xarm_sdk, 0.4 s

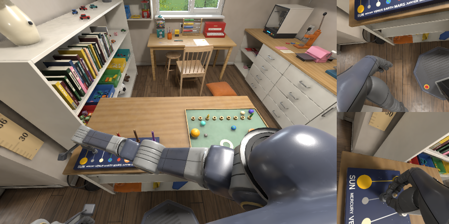R 575 206 72, -5 -7 -100, 87 49 -8, 4, tips 15 36 125, 24 54 125, 7 57 125, -10 41 60, -21 40 55. L 187 215 135, -52 -9 -85, -84 -14 53, 96, tips 15 12 123, 21 -106 124, 4 -106 125, -13 -107 122, -28 -104 102. Base. Head -26 48. Camera 103 -34 729, 60 -30 -74, -45 -90 0
right.set_servo_cartesian([574.9, 206.0, 71.7, -175.5, 2.2, 119.9])
right.set_gripper_position(38)
right.move_thumb(14.6, 36.2, 124.5)
right.move_index(24.0, 54.2, 125.1)
right.move_middle(6.5, 56.6, 125.3)
right.move_ring(-10.1, 40.7, 60.3)
right.move_little(-21.3, 39.8, 54.6)
left.set_servo_cartesian([187.2, 214.8, 135.3, 148.0, -0.2, -80.1])
left.set_gripper_position(850)
left.move_thumb(15.0, 12.0, 123.1)
left.move_index(21.1, -105.7, 124.2)
left.move_middle(4.0, -106.2, 125.3)
left.move_ring(-12.5, -106.9, 121.5)
left.move_little(-28.1, -104.4, 102.2)
base.move(0.0, 0.0, 0.0)
head.move(-26.4, 48.0)

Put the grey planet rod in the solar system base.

right.set_servo_cartesian([575.0, 205.9, 71.7, -175.5, 2.2, 119.9])
right.set_gripper_position(69)
right.move_thumb(14.8, 34.0, 124.6)
right.move_index(24.4, 56.7, 125.5)
right.move_middle(6.6, 58.9, 125.9)
right.move_ring(-10.3, 40.9, 60.1)
right.move_little(-21.2, 39.8, 55.0)
left.set_servo_cartesian([187.2, 214.8, 135.4, 148.0, -0.1, -80.1])
head.move(-26.4, 47.9)
